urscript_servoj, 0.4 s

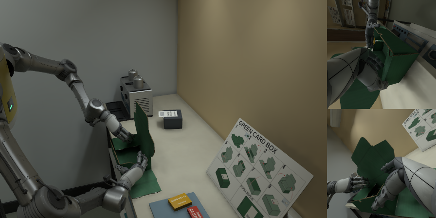R joints 25 45 -74 89 50 38 69, 556 -95 899, 1 100 -9, 96 1 27, 104, tips 9 -11 133, 25 110 136, 7 111 136, -6 113 131. L joints 47 52 -91 106 -25 -27 33, 595 101 898, 74 3 -67, -4 100 0, 46, tips 14 -20 134, 25 -82 135, 6 -81 135, -12 -82 131. Torso joints 839. Base. Camera 377 -1119 1651, 29 85 -43, 95 -32 -1
servoj([0.4427, 0.7882, -1.2854, 1.5573, 0.8678, 0.6593, 1.2008]) # right
rq_move(0) # right
set_thumb([0.009, -0.011, 0.133]) # right
set_index([0.025, 0.110, 0.136]) # right
set_middle([0.007, 0.111, 0.136]) # right
set_ring([-0.006, 0.113, 0.131]) # right
servoj([0.8196, 0.9133, -1.5852, 1.8469, -0.4348, -0.4666, 0.5720]) # left
rq_move(143) # left
set_thumb([0.014, -0.020, 0.134]) # left
set_index([0.025, -0.082, 0.135]) # left
set_middle([0.006, -0.081, 0.135]) # left
set_ring([-0.012, -0.082, 0.131]) # left
set_torso([0.839])
set_base([0.000, 0.000, 0.0000])

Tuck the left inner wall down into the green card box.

servoj([0.4443, 0.7876, -1.2890, 1.5551, 0.8767, 0.6485, 1.2133]) # right
rq_move(69) # right
set_thumb([0.009, 0.014, 0.136]) # right
set_index([0.025, 0.099, 0.138]) # right
set_middle([0.006, 0.105, 0.136]) # right
set_ring([-0.012, 0.107, 0.131]) # right
servoj([0.8213, 0.9126, -1.5863, 1.8449, -0.4328, -0.4655, 0.5717]) # left
rq_move(145) # left
set_thumb([0.013, -0.019, 0.134]) # left
set_index([0.026, -0.081, 0.135]) # left
set_ring([-0.012, -0.081, 0.131]) # left
set_base([0.000, 0.000, 0.0004])
